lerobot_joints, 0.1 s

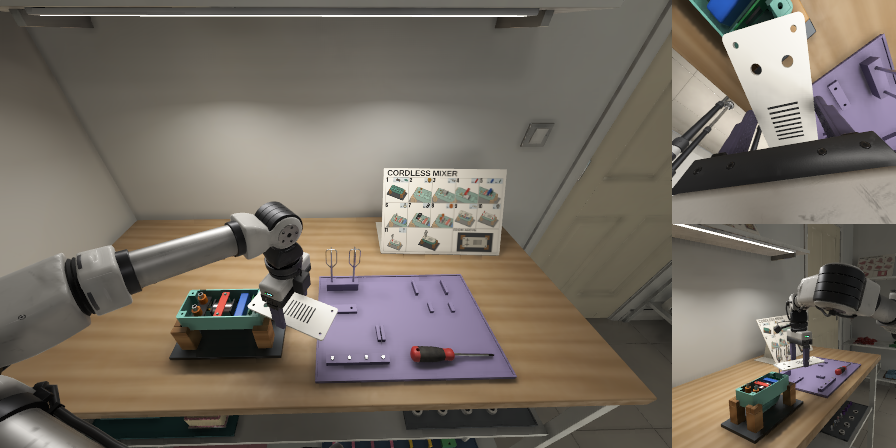R joints -65 107 87 129 74 82 -115, 610 -9 155, 0 0 -100, 78 -62 0, 79. Torso joints 680. Base. Camera 255 -21 637, 78 -19 -60, -24 -97 0
{"j1.pos": -64.9, "j2.pos": 107.4, "j3.pos": 86.6, "j4.pos": 128.5, "j5.pos": 74.1, "j6.pos": 81.7, "j7.pos": -114.7, "grip.pos": 72, "t1.pos": 680.4, "forward.pos": 0.0, "left.pos": 0.0, "turn_left.pos": 0.0}

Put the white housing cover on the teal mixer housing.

{"j1.pos": -70.7, "j2.pos": 108.1, "j3.pos": 86.6, "j4.pos": 123.2, "j5.pos": 73.2, "j6.pos": 83.1, "j7.pos": -114.2, "grip.pos": 63, "t1.pos": 680.6, "forward.pos": 0.0, "left.pos": 0.0, "turn_left.pos": 0.0}
